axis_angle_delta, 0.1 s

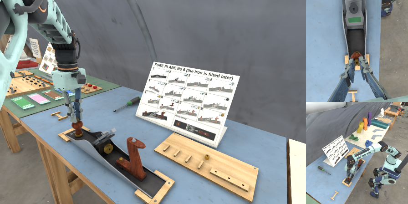R 423 517 99, -1 0 -100, -98 -20 1, 15. Base. Camera 136 -51 423, 75 53 -41, 59 -81 4

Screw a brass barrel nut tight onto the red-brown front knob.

position: 0.1 0.0 0.0; rotation: 0.00 0.00 -1.00 3.4; gripper: 0.0
base: 0.0 0.0 0.0
